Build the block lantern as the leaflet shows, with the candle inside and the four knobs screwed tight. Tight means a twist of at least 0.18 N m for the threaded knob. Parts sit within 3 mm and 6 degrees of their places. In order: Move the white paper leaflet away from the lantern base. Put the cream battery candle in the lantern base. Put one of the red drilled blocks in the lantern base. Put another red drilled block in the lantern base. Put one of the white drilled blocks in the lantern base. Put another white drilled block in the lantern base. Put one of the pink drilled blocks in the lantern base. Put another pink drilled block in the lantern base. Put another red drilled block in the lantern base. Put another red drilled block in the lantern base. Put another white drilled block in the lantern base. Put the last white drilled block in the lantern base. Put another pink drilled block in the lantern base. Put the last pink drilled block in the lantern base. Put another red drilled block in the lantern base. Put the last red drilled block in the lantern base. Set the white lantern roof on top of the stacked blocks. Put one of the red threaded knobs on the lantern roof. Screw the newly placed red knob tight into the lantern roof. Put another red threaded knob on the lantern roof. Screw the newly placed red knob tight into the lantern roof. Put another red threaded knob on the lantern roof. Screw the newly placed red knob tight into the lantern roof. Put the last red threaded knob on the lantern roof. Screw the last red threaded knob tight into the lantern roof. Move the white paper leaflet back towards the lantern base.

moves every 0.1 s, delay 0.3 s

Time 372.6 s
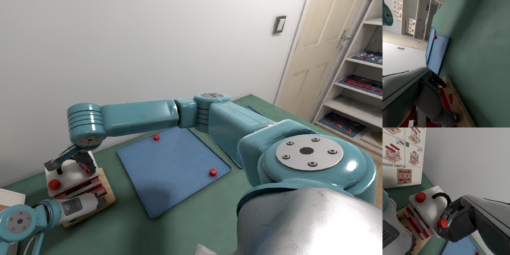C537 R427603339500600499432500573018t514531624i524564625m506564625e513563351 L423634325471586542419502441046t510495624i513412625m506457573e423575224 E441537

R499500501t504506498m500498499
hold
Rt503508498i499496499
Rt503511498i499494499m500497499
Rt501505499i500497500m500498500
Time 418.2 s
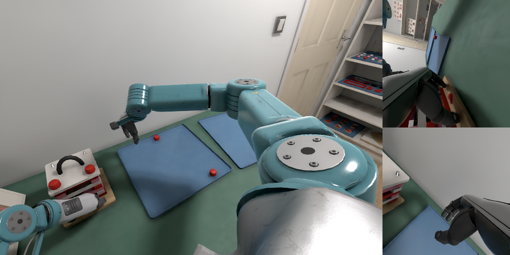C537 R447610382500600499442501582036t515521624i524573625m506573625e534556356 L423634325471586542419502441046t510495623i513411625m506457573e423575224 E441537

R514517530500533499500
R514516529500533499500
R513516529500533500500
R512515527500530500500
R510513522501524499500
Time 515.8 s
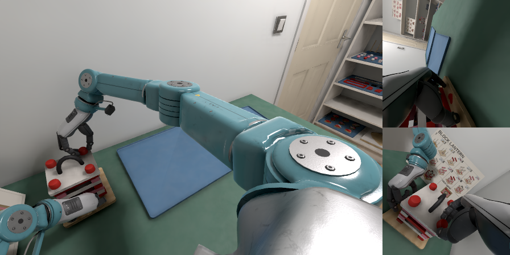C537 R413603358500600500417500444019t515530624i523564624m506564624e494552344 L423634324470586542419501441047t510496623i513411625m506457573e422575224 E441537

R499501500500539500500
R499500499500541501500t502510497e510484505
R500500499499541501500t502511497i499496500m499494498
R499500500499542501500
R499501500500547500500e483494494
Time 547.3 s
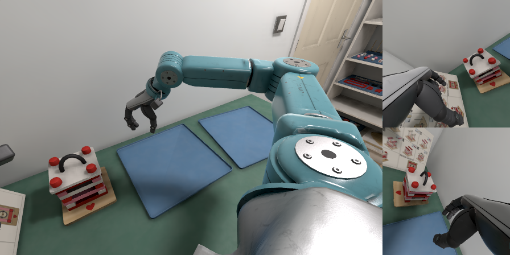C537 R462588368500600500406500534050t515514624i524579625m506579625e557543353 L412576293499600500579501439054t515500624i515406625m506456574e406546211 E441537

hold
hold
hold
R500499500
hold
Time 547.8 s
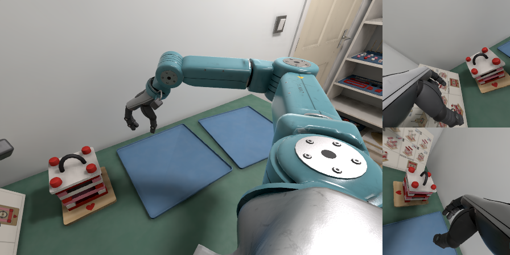C537 R462588368500600500406500534050t515514624i524579625m506579625e557543353 L411575292500600500582500442054t515500624i515406625m506456574e406546212 E441537

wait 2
R500497499 L500498500
R501490499e501495499 L501490500e506506503
R501481500e501490498 L501481500e511507505
R501476500e500487498 L501475499e514503506
R500475500e499488499 L500475499500500501500e514499506
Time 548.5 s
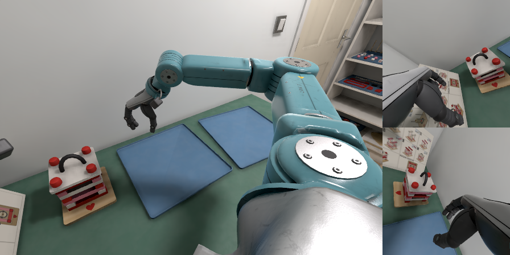C537 R462587367500600500406500534050t515514624i524579625m506579625e557543353 L411575292500600500582500442054t515500624i515406625m506456574e406546212 E441537

R499478500e499489498 L499478500e514498505
R499483500e498490498 L499484501e515499504
R500490501e499494498 L500491501500500500500e515503504
Re499501499 Le510507504
hold
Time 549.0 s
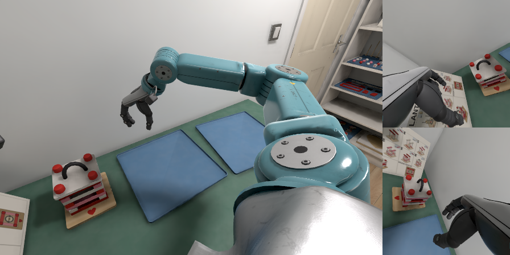C537 R459586369500600500406500534050t515514624i524579625m506579625e554547354 L408573294500600500582500442054t515500624i515406625m506456574e409557217 E441537

R499501500
L500498500500500500500
hold
L500500500 B499497496
B497491485
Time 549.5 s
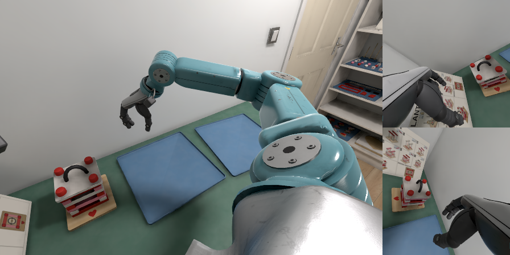C537 R458588370500600500406500534050t515514624i524579625m506579625e552551354 L407576295500600500582500442054t515500624i515406625m506456574e412564219 E441537

B494483470
B491475455
B489468443
B487464435
B486462431
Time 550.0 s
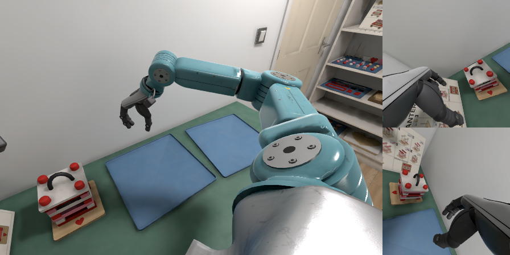C537 R458588370500600500406500534050t515514624i524579625m506579625e549551354 L407576295500600500582500442054t515500624i515406625m506456574e412564216 E441537

B486463432
B487465436
B489470445
B491476456
B494484471
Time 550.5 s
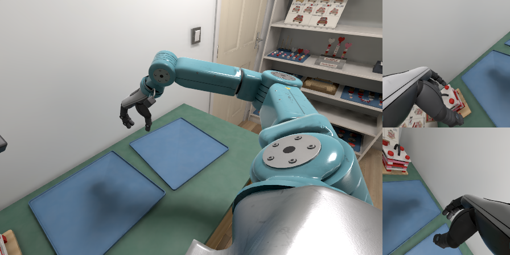C537 R458588370500600500406500534050t515514624i524579625m506579625e547551353 L407576295500600500582500442054t515500624i515406625m506456574e410563215 E441537

B498493487
hold
hold
hold
hold
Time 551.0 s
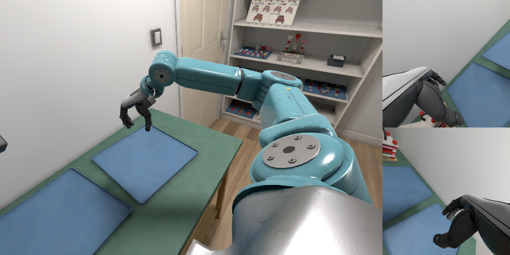C537 R458588370500600500406500534050t515514624i524579625m506579625e552551354 L407576295500600499582500442054t515500624i515406625m506456574e412563219 E441537

hold
hold
hold
E509500
E529501
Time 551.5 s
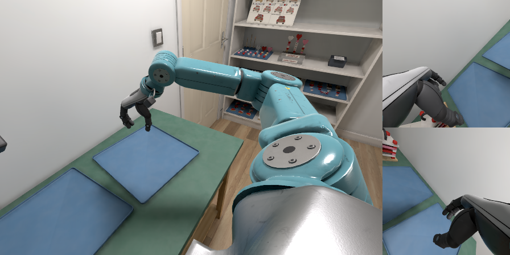C537 R458588370500600500406500534050t515514624i524579625m506579625e552551354 L407576295500600500582500442054t515500624i515406625m506456574e412564219 E441537

E556502
E586503
E613504
E635505
E651506
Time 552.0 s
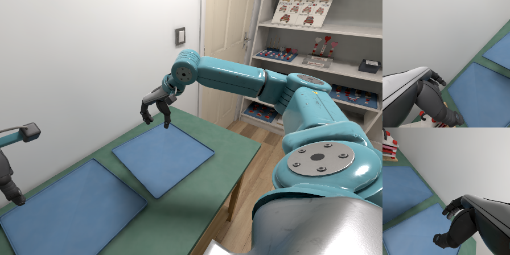C537 R473588374500600500410500544050t515514624i524579625m506579625e565551348 L414576305500600500575500434054t515500624i515406625m506456574e411563228 E447537

E661506
E665507
E661506
E650506
E631505
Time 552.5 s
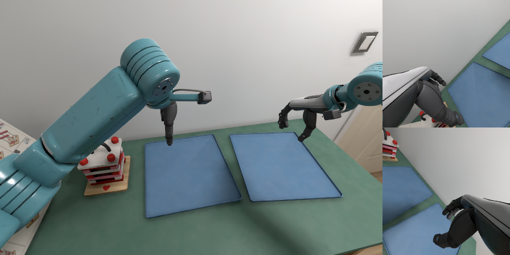C539 R588588350500600500471500596050t515514624i524579625m506579625e632550265 L497575346500600500503500400054t515500624i515406625m506456574e439563295 E494539

E608504
E580503
E549502
hold
hold
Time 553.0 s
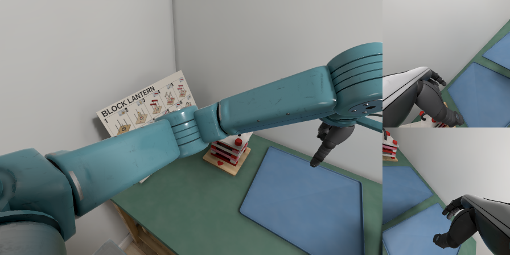C541 R647587260500600500543500590050t515514624i524579625m506579625e621550168 L577575319500600500434500424054t515500624i515406625m506456574e501562321 E537541

hold
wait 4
Lt500501500i501499500m500500502
Lt500504500i502495500m499497518
Lt500508500i504491500m498484538
Lt500510499i505494500m498452547
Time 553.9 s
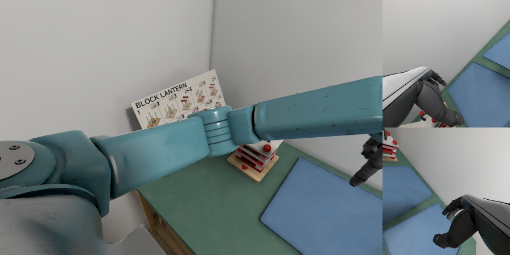C541 R649587242500600500554500584050t515514624i524579625m506579625e613549154 L587575309500600500426500433054t515500624i515406625m506456574e512562320 E544541

Lt500508499i504494499m499441533
hold
Lm500477500
Lm500492499
hold
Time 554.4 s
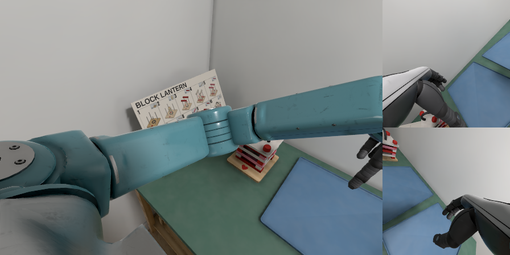C541 R649587242500600500554500584050t515514624i524579625m506579625e613549154 L587575309500600500426500433094t515511623i521396625m504408626e512562320 E544541

hold
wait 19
L491495510499495500500t500492501i500507501m500503500e494492510
L481490521498489501500t500486501i500512501m500509500e487483520
L472485532497483501500t500484501i500514501m500512500e480475527
L468483537497480501500t500487500i500512500m500512500e476471528
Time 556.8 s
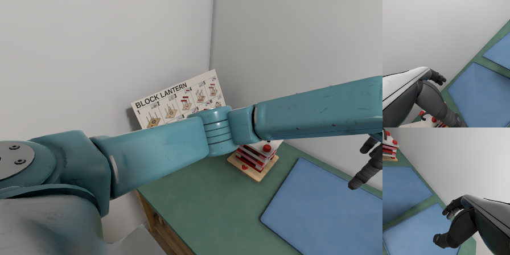C541 R649587242500600500554500584050t515514624i524579625m506579625e613549154 L587575309500600500426500433096t515512623i521395624m504394625e512562320 E544541

L465481540497478502500t500487500i500511500m500512500e473467527
L465481540496478502500t500486500i500511500m500512500e470466525
L465481540496479502500t500492500i500512500m500512500e467466522
L465482540496479502500t500495500i500505500m500512500e467466518
L464483540497479501500t500497500i500505500m500505500e465466515
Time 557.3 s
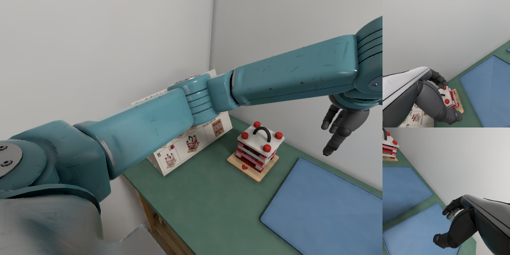C541 R649587242500600500554500584050t515514624i524579625m506579625e613549154 L573567325499600495449496414067t515493624i521413625m504409625e501549333 E544541

L464485540497480501500i500503500m500505500e464470512
L464488541497481501500t500497500m500503500e464474509
Re500500500 L463491542497481501500i500503500e466475506
L463495542497482501500t500489498i500508498m500505499e467477503
L463497542497483501500t500499500i500502500m500501500e469478501
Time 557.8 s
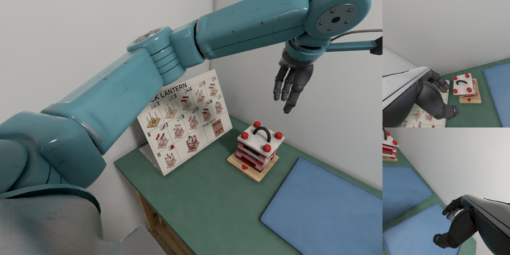C541 R649587242500600500554500584050t515514624i524579625m506579625e613549154 L556559343500599489482489402046t515483624i521423626m504422625e483532342 E544541

L462501541497485501500i500498500e469483500
L462504541498486500500e472489500
L463508541498487500500e475499501
L463510541498488500500
L464513541499489500500
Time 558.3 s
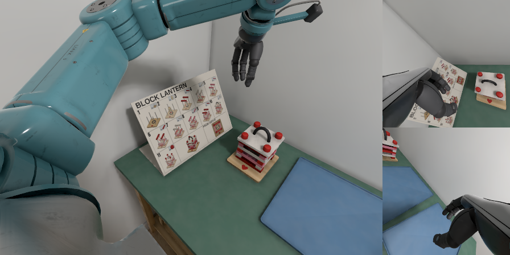C541 R649587242500600500554500584050t515514624i524579625m506579625e613549154 L536555365504599483515483403034t515477624i521430625m504427625e465521344 E544541

L464516540499490500500
L464517540499490500500
L464518539499490499500
L465517539499491499500
L465518539499491500500e497506500
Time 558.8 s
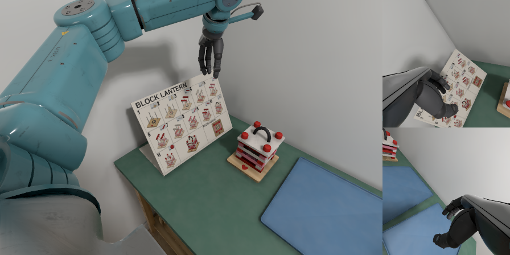C541 R649587242500600500554500584050t515514624i524579625m506579625e613549154 L514561388508598481538479410039t515480624i521426625m504426625e454523345 E544541

L467519537500491500500
L471519533500493500500
L479519523500496500500
L489517513501498500500
L496511505
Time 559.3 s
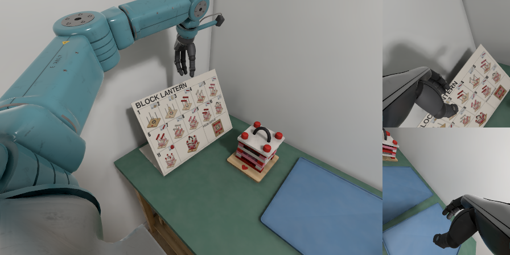C541 R649587242500600500554500584050t515514624i524579625m506579625e613549154 L495571409513597480553476418039t515480624i521426625m504426625e451528346 E544541

hold
hold
hold
hold
hold
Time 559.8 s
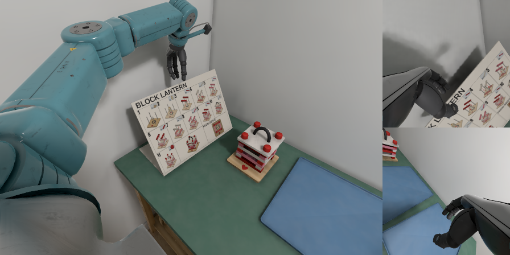C541 R649587242500600500554500584050t515514624i524579625m506579625e613550154 L489578416514597480556476421039t515480624i521426625m504426625e452532346 E544541

hold
L500499501
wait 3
L500509499t500498500i500501500m500501500
L500518499t500492499i500505499m500503499
L500523498t500497500i500501500m500501500
L501522498t500492498i500505499m500503499
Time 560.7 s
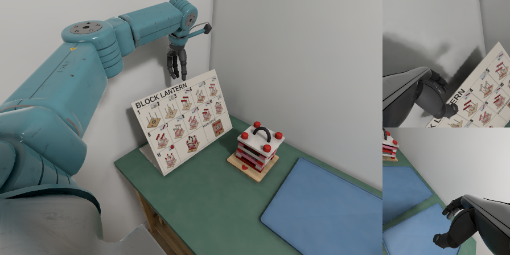C541 R649587242500600500554500584050t515514624i524579625m506579625e613550154 L489578416514597481556476421039t515480624i521426625m504426625e452532346 E544541

L502521496t500503501i500499501m500500501
L504518495499499500500
L503510497
Lt500502500
hold
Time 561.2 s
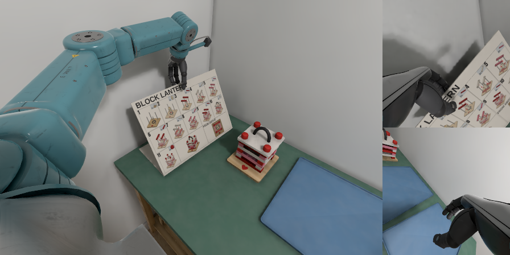C541 R649587242500600500554500584050t515514624i524579625m506579625e613550154 L489588415514597481556476421029t515474623i521430625m504429625e451536346 E544541

L500500500t500494500i500506500m500506500
Lt500495500
Lt500495500i500507500m500506500
Lt500495500i500507500m500506500
Lt500495500i500506500m500506500
Lt500495500i500507500m500506500
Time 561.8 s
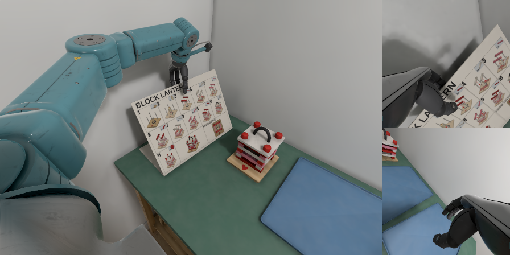C541 R649587242500600500554500584050t515514624i524579625m506579625e613550154 L490591414514597480557476421028t515475625i521432626m504432626e451537347 E544541

Lt500495500i500507500m500506500
Lt500495500i500502500m500506500
Lt500495500i500501499m500506499
Lt500495500m500506499
Lt500495499m500501499
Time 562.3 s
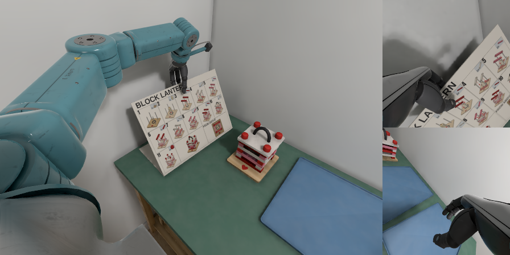C541 R649587242500600500554500584050t515514624i524579625m506579625e613550154 L490591414514597480557476421013t516468625i521440626m504440626e451537346 E544541

Lt499495500
Lt499495500
hold
Lt501496498i500504499m500503499
Lt502486493i499511496m500507497
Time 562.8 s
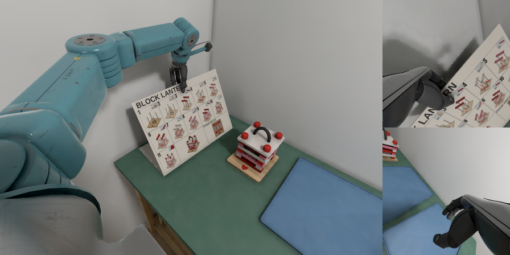C541 R649587242500600500554500584050t515514624i524579625m506579625e613550154 L490591414514597480557476421003t516461624i521441625m504444626e451537346 E544541

Lt503476488i499518493m500511495
Lt503475487i499518492
Lm501510495
Lt503475488m501510495
Lt503476488
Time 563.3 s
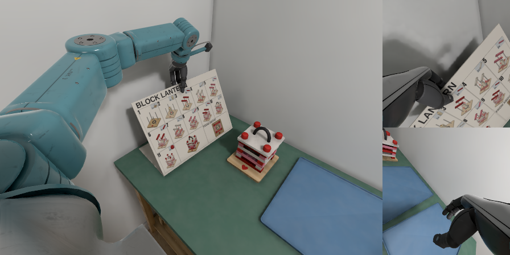C541 R649587242500600500554500584050t515514624i524579625m506579625e613550154 L490591414514597480557475421000t515457623i521444625m504445625e451537346 E544541

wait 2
L506494493
L512490486
L516488482
L517488481
L517485482
L515483483
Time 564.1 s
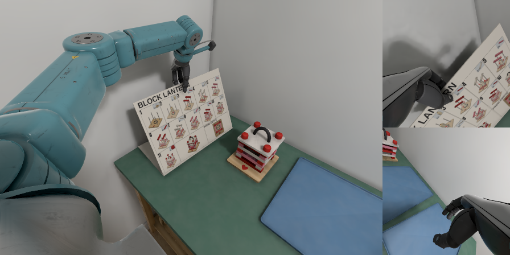C541 R649587242500600500554500584050t515514624i524579625m506579625e613550154 L493589411514597480556476421000t516457623i521444625m504446625e450536346 E544541

L513481486
L510482490
L506488494
hold
hold
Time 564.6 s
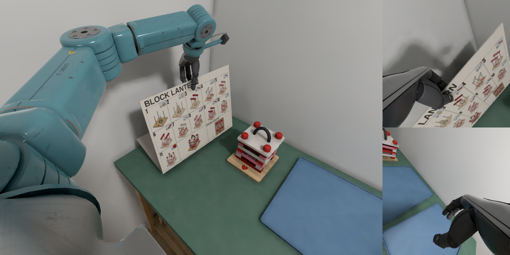C541 R649587242500600500554500584050t515514624i524579625m506579625e613550154 L501582402514597480557476421000t516457623i521444624m504446625e451534346 E544541

hold
Lt501476488m501510495
hold
L500500500
hold
